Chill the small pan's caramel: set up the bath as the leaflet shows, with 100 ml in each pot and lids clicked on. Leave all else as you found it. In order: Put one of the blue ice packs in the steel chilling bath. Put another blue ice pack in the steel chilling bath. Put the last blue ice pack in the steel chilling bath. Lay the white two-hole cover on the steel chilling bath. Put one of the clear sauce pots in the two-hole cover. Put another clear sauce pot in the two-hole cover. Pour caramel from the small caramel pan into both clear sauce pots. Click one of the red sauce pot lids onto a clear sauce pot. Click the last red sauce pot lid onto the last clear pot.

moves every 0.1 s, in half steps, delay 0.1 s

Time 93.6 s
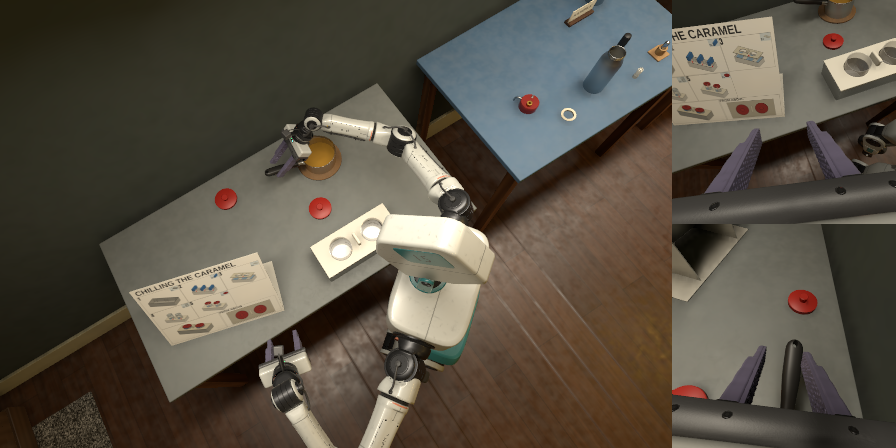C571 R417875431440574470455500589051e530838436 L436838277478580555593500536066e490818186

R575458445 L502500499
R573458446498498501500
R573460446498498501500
R573460446496500502500
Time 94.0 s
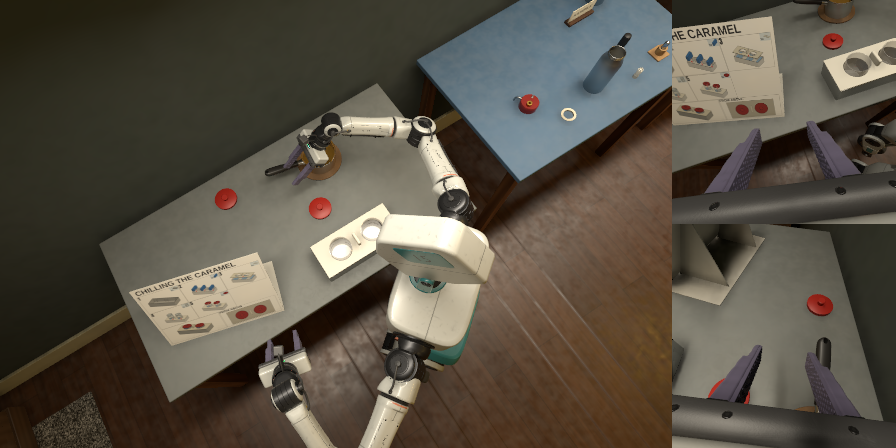C571 R433865419439573470456500590063e547836443 L436838277479580555593500535066e490818186

R573460446
R573458446
R573458446498498501500
R571458447
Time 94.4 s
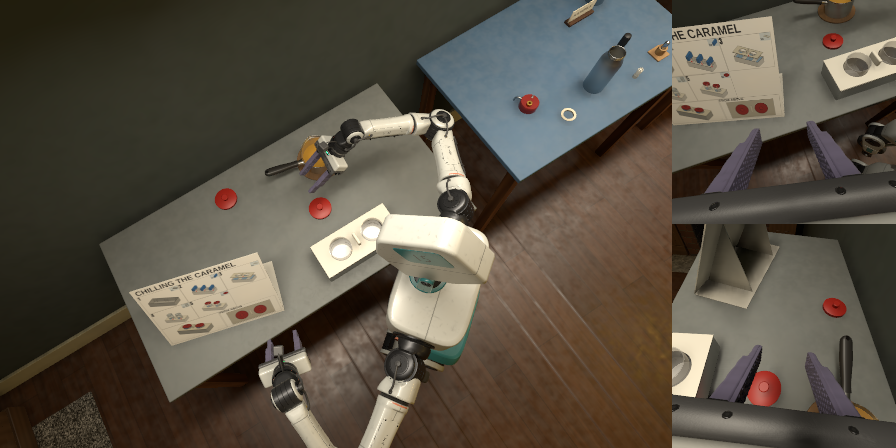C571 R449857408438572470456500590063e560832446 L436838277479580555593500536066e490818186

R573458446498500501500
R557466459
R526484480
R505496496498498501500
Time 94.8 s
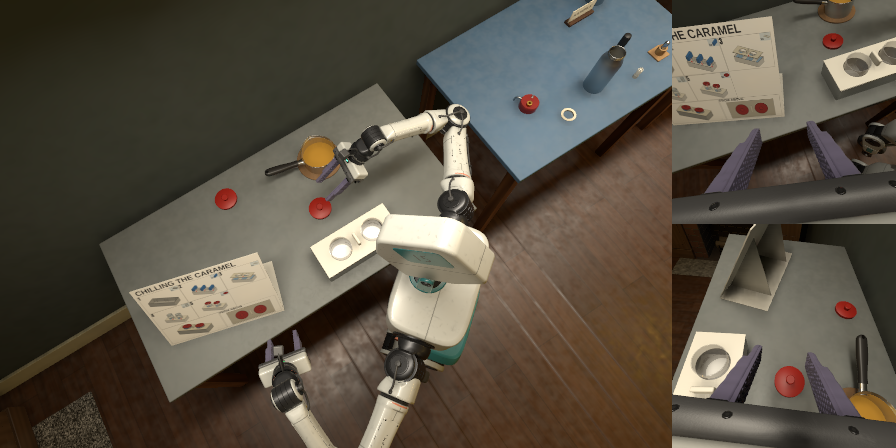C571 R464848397437572470457500590063e571826446 L436838277479580555593500536066e490818186

hold
R498500501
B499500498
B499500493
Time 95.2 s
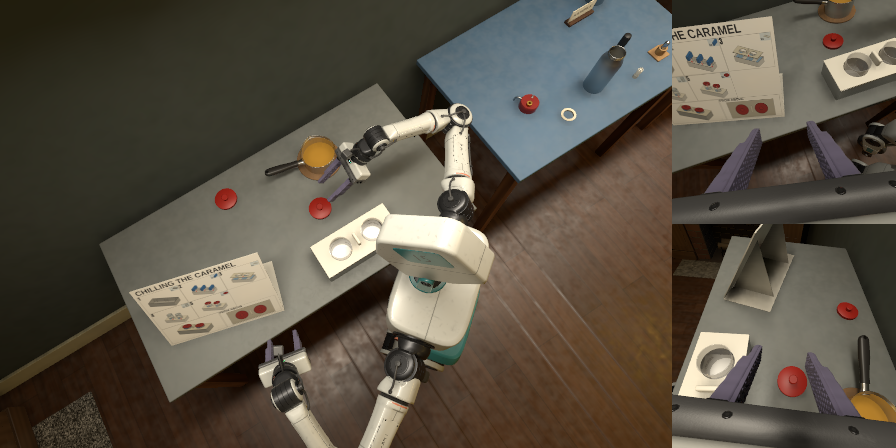C571 R465848397437571469456500590063e572826446 L436838277479580555593500536066e490818186

B500500486
L501500502 B501500478
L499500503 B500500470
R501500502 B500500462
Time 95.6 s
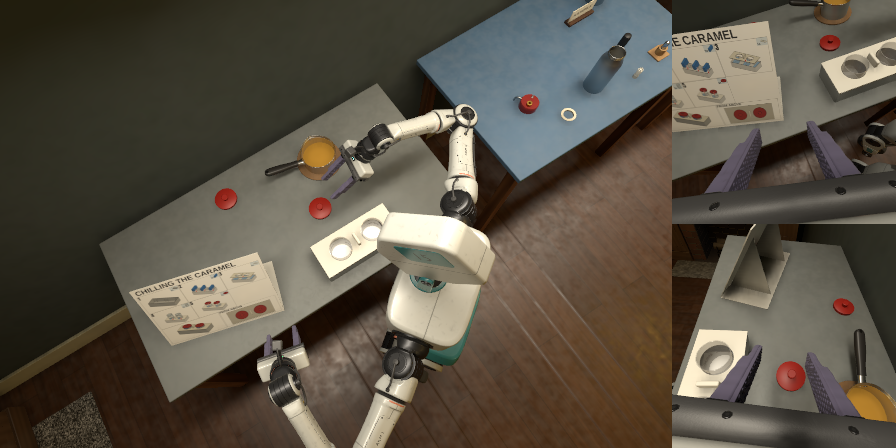C571 R468848400436571471460500591063e577826445 L435838281481580556595500532066e485818188

R503500501 B500500455
L501500502 B500500449
B500500444
B500500438
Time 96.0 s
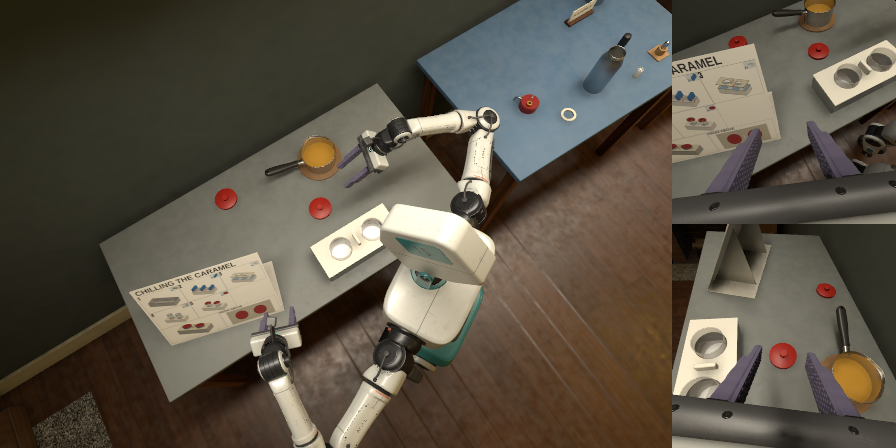C571 R481848411433571480472500596063e595826441 L432838298488580558598500519066e469818199

R503500500 B500500433
B500500429
B500500425
L499500501 B500500422
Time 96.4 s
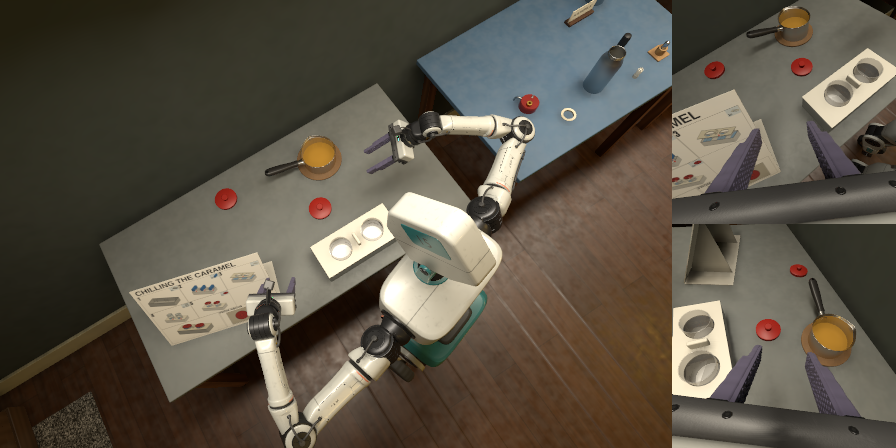C571 R504848424430571494492500600063e621826430 L433838323500581559600500499066e449819218

B500500420
L502500501 B500500418
B500500417
B500500417
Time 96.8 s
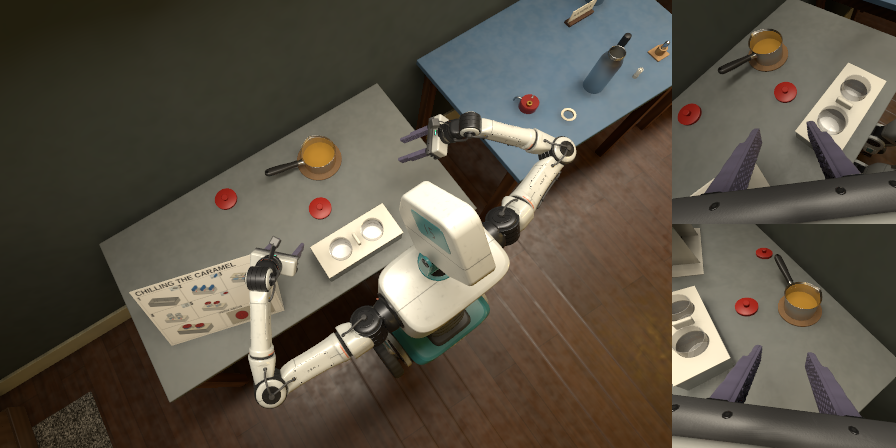C571 R533848433431571511516500599063e649826411 L440838352515581557597500475066e431819247

B500500417
B500500419
B500500421
B501500424
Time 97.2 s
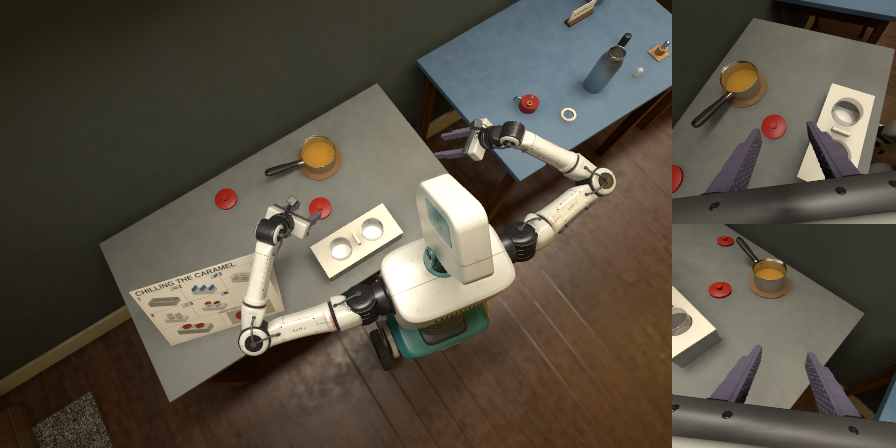C571 R565848435436571528540500592063e672826384 L455838380529581552587500451066e419819280

B501500427
B500500431
B500500436
L498498498 B500500442
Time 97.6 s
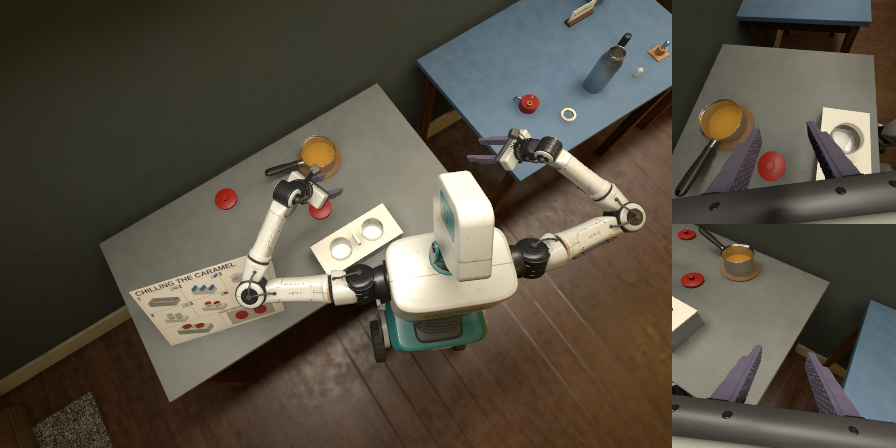C571 R593848430443571542560500580063e686826357 L473838401539581544574500433066e416819312

B500500447
R498500502 B500500453
B500500460
B500500468
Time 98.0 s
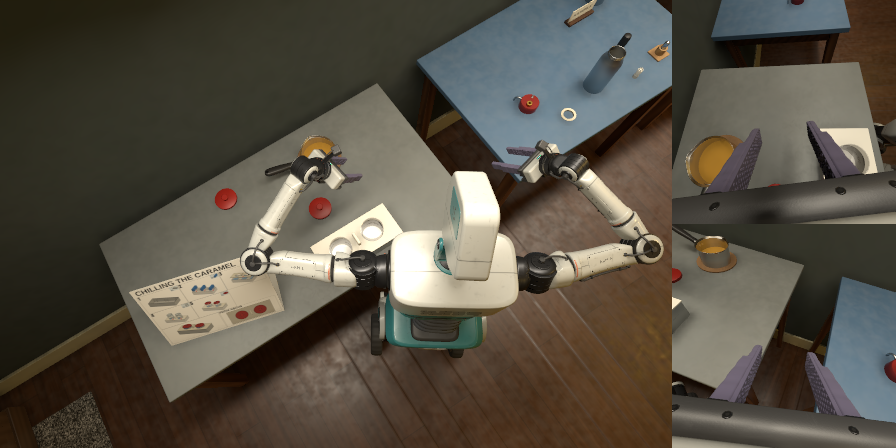C571 R612848422451571551572500569063e692826335 L489838413546581537562500422066e419819334

B500500475
R498500500 B500500482
L498500498 B500500490
hold
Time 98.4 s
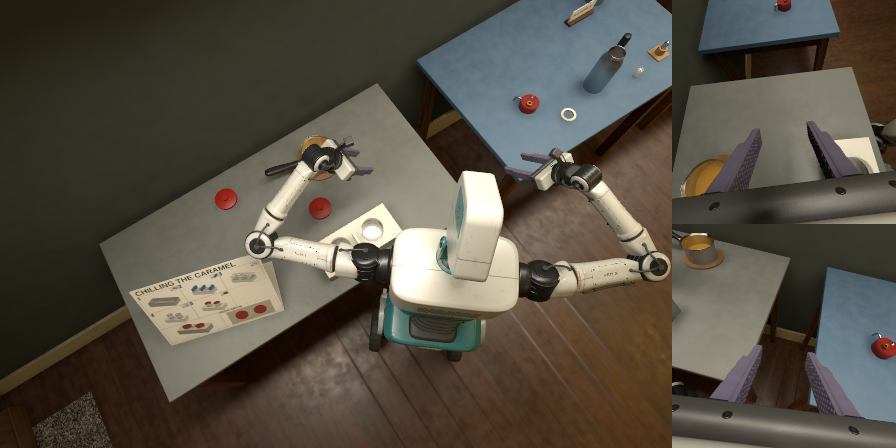C571 R621848417455571554577500563063e693826324 L498838418549581533556500417066e421819345

hold
hold
hold
L469520522498506511500
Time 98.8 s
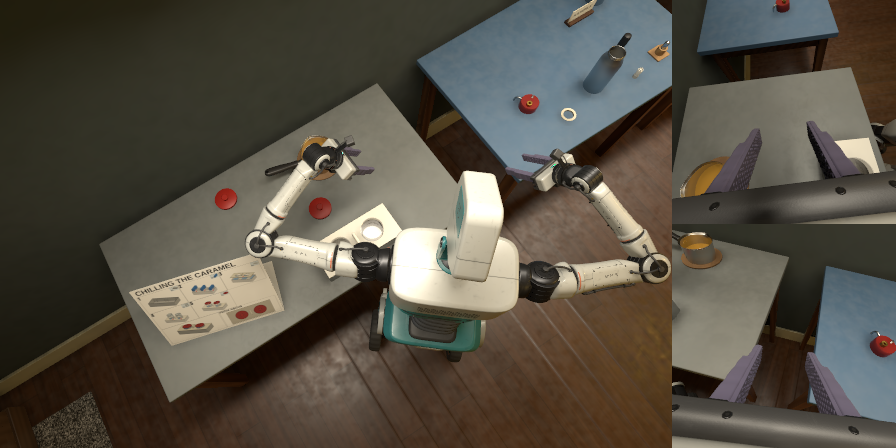C571 R621848417456571554578500563063e693826323 L498838418549580533556500417066e421818345

L439542545493514519500
L426550555492516524500
L426550553492516526500
L425546547494516525500
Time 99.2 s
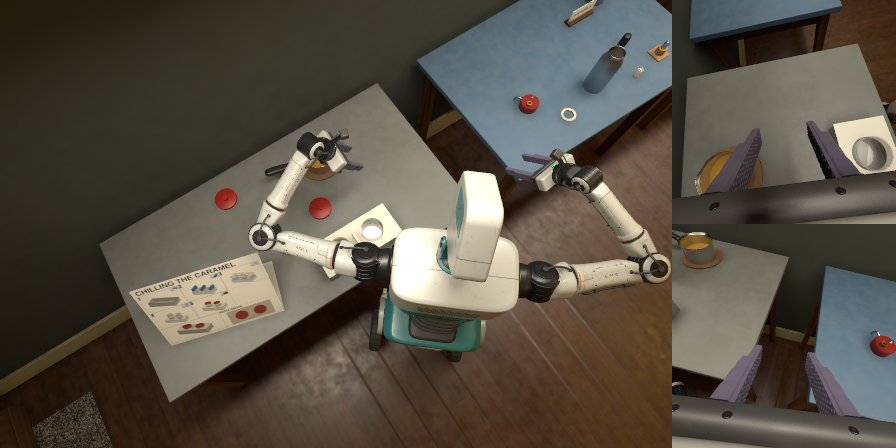C571 R621848417456571554578500563063e693826323 L488845425542587526548503413066e423822352

L427544545494514523500
L422544544495514515500
L422544540497514505500
L418542532501512492500
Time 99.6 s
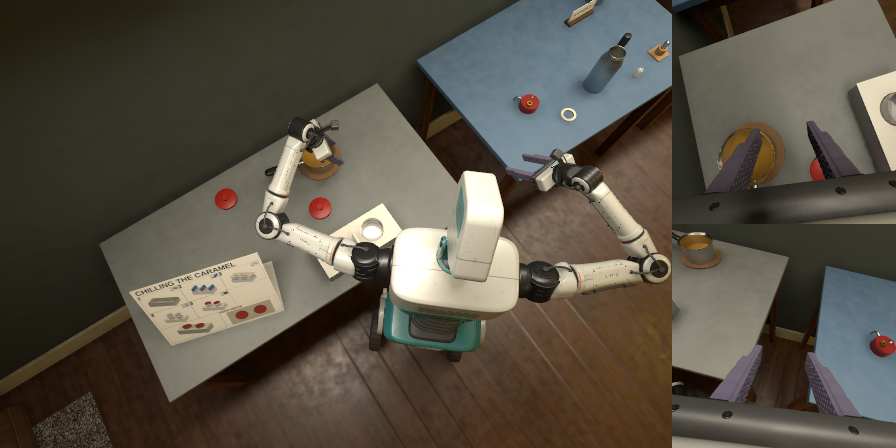C571 R621848417456571555578500563063e693826323 L471854435531593517537505407066e427826361

L417540526503510481500
L421540522504508475500
L424544519504504475500
L428552519506494477500
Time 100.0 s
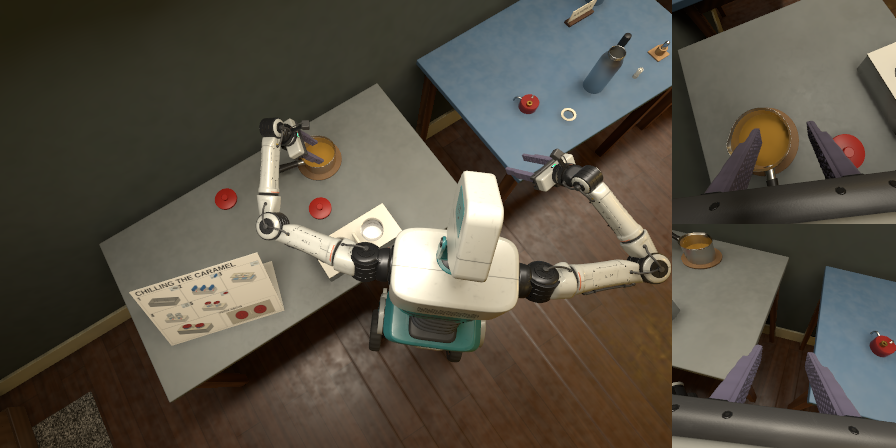C571 R621848417456571555578500563063e693826323 L454864441544588515529501404066e427828360

L430560518508482478500
L432566518510476478500
L440564516509476480500
L463542510504484489500
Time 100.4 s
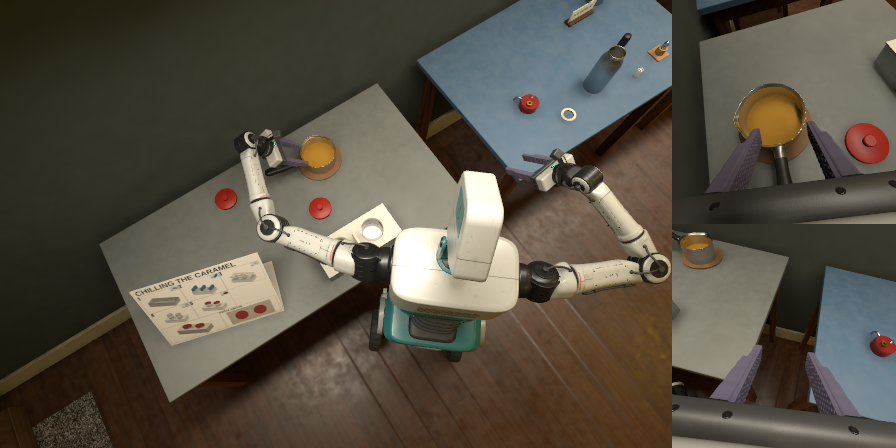C571 R621848416456571554578500563063e693826323 L439876445558578524539500408066e426831359

L489514504502494498500
hold
hold
L500522500
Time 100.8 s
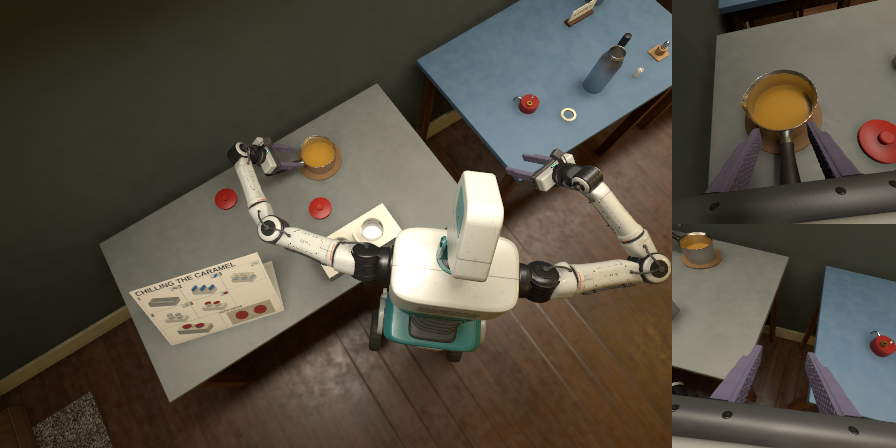C571 R621848417456571554578500563063e693826323 L434881446560574530545500411066e427833358

L500544500
L502552502
L502550502
L502550502
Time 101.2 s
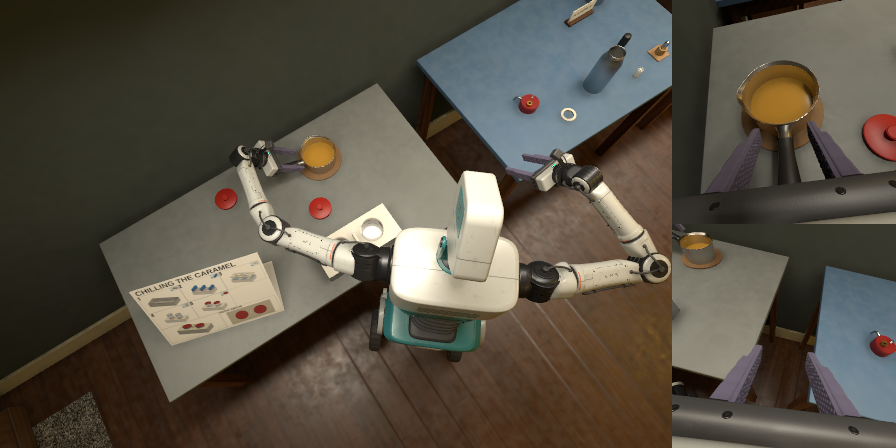C571 R621848417456571554578500563063e693826323 L434889446560574530545500411066e427835359

L500548500500498502460
L500532500500498502460
L500516500500500500460
hold
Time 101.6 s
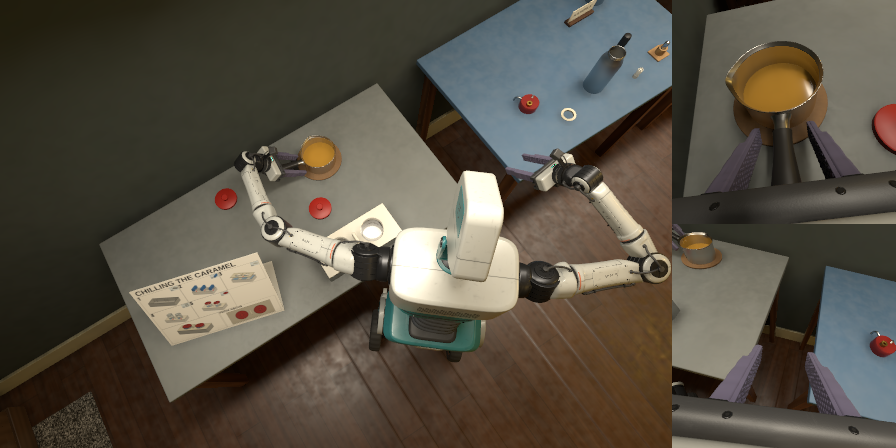C571 R621848417456571554578500563063e693826323 L434898446559575531546500411066e428839359

L500502500500500500460
L500498500500500500472
hold
hold
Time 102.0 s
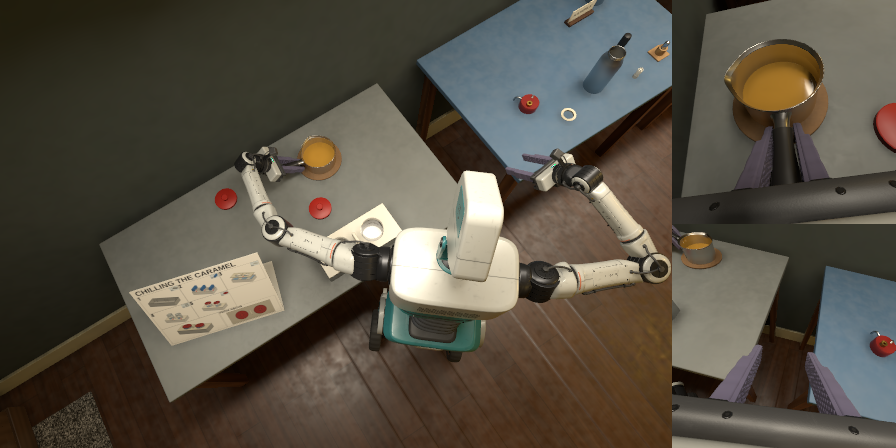C571 R621848417456571554578500563063e693826323 L435899447559574531545500411028e429839360

hold
hold
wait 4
R518492485498496498500 L500490500
R537484469495492497500 L502482502
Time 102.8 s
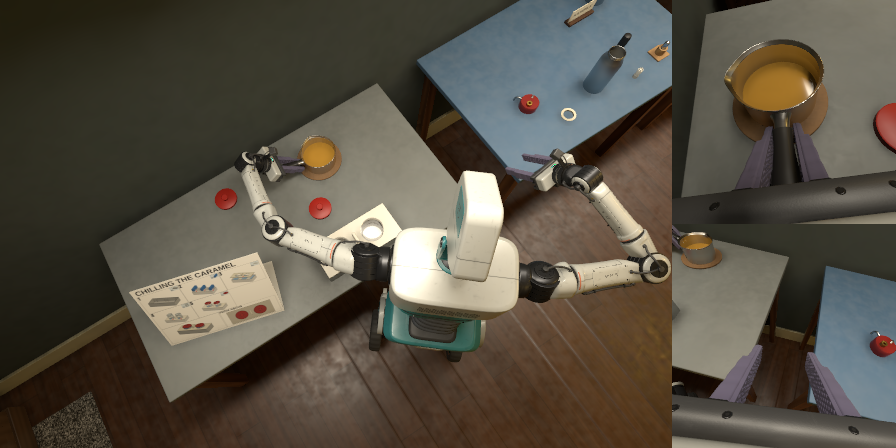C571 R622848416455571554577500563063e693826323 L435899447560574530545500411027e429839360

R546480462495490495500 L509472503500502500500
R540482463495490497500 L521464504503504495500
R525488477498494498500 L538460510505508493500
R509496492 L553456513503512495500
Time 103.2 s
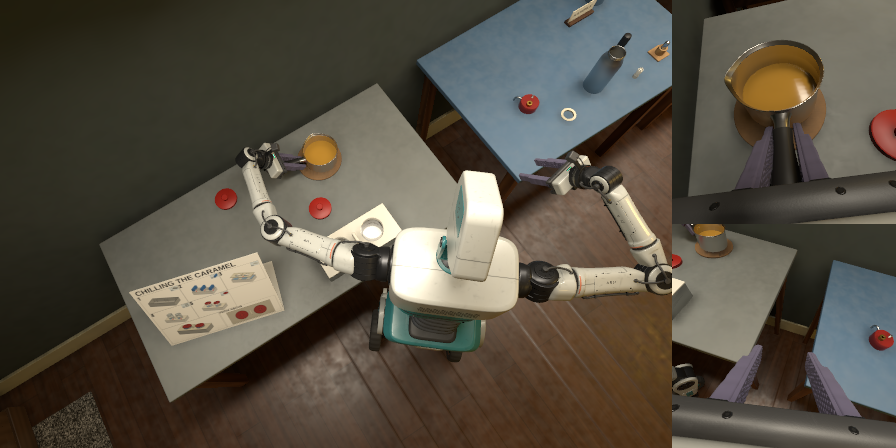C571 R630844409454574549573500568063e694822315 L437894447559575529543500410027e428837359

L572458518503518493500
L584462518503520491500
L593466519503518493500
L598464516503512495500
